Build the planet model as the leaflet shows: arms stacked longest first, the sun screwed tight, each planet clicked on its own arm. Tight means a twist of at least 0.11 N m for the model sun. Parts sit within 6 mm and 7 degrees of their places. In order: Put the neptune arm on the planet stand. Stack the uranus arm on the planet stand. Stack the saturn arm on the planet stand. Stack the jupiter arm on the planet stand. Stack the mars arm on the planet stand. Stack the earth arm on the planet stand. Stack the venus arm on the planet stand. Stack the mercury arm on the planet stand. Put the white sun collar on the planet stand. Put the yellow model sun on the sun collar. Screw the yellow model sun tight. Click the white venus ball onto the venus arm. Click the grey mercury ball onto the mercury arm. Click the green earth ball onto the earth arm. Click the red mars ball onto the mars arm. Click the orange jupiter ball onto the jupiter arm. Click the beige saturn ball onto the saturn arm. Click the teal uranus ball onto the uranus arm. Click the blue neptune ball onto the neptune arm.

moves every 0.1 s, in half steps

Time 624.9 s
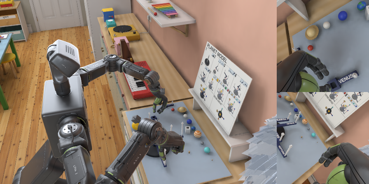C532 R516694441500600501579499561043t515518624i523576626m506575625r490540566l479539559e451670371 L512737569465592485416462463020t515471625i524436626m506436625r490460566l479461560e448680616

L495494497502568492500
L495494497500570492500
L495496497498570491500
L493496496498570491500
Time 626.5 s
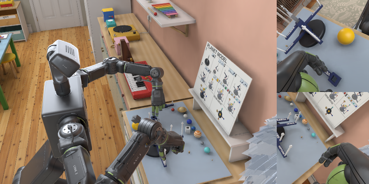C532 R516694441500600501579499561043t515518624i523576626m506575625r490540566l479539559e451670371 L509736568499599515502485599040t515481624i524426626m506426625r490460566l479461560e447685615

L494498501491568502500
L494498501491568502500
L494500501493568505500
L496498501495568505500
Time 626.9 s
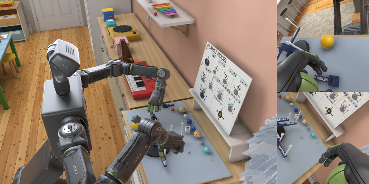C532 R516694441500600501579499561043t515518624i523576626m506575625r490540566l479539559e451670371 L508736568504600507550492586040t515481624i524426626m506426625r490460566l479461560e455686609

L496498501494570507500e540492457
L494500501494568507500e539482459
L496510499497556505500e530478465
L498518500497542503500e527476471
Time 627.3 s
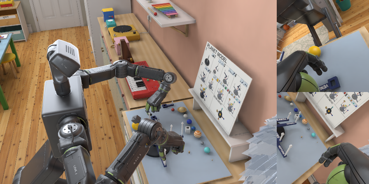C532 R516694441500600501579499561043t515518624i523576626m506575625r490540566l479539559e451670371 L507737567501600501588499547040t515481624i524426626m506426625r490460566l479461560e463683601

L498514502500522502500
hold
L498498502500500500500
hold
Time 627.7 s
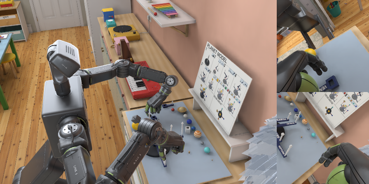C532 R516694441500600501579499561043t515518624i523576626m506575625r490540566l479539559e451670371 L507739567500600501592500538040t515481624i524426626m506426625r490460566l479461560e464681599

L498500502
R498498502 L498504502
L498512502
L498520502
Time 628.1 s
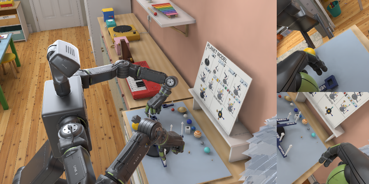C532 R516694441500600501579499561043t515518624i523576626m506575625r490540566l479539559e451670371 L507741567499600501592500539040t515481624i524426626m506426625r490460566l479461560e464682599

L495526503
L497526503
L497524503
L498514502
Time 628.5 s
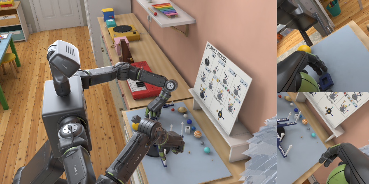C532 R516694441500600501579499561043t515518624i523576626m506575625r490540566l479539559e451670371 L507746567499600501592500539040t515481624i524426626m506426625r490460566l479461560e464685598

L498506500
hold
hold
L498502500501498496500t500494500i500506500m500505500
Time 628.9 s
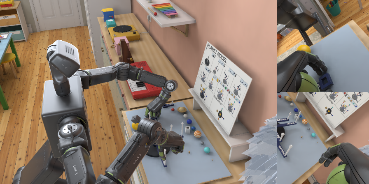C532 R516694441500600501579499561043t515518624i523576626m506575625r490540566l479539559e451670371 L507747567499600501592500539040t515481624i524426626m506426625r490460566l479461560e464685598

L496502499502498492500
L498502502t500494500
Lt500495500i499507499m500505500
L502504502500502498500t500496500i499508499m500505500
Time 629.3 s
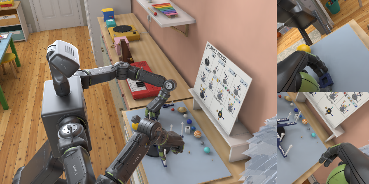C532 R516694441500600501579499561043t515518624i523576626m506575625r490540566l479539559e451670371 L506747567502600501592498539029t515474624i524427626m506432625r490460566l479461560e463685599

Lt500496500m500505500
Lt500501500m501500500
Li499507500m500499500
Li500506500
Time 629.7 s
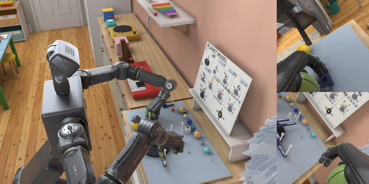C532 R516694441500600501579499561043t515518624i523576626m506575625r490540566l479539559e451670371 L507747567502600502592497539027t515475625i524432626m506432626r490460566l479461560e464685599

L500502502i500507500
L499496504i500509499
L501486504i499510499
L500476502t500494499i499504499m500502499
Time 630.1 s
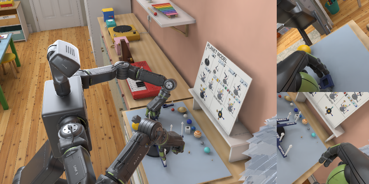C532 R516694441500600501579499561043t515518624i523576626m506575625r490540566l479539559e451670371 L507746567502600502592497539027t515477625i525437626m506432626r490460566l479461560e463684599

L498474500t501486497i499504498m500505498r500500498l500500498
L496484501t502480495i499506497m500508497r500500497
L498492502t503482495i498509497l501500497
Li498511497r500500497
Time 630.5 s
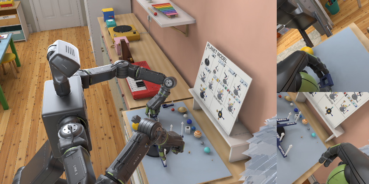C532 R516694441500600501579499561043t515518624i523576626m506575625r490540566l479539559e451670371 L507742567503600502592497539023t514473624i524435626m506434625r490460563l479461557e463683600

Lr500500497l501499497
L498494502e500492500
L498464502500498500500r500500497l500500498e499478504
L498430502500490500500l500500498e498464510
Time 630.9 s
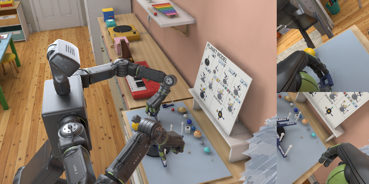C532 R516694441500600501579499561043t515518624i523576626m506575625r490540566l479539559e450670371 L507737567503600502592497540023t514473624i524435626m506434625r491460560l479460554e463681600

L498418500498466500500r499499497l500500498
L497422495498442500500
L498430491496428499500l500499498
L499436485496426499500e463478541
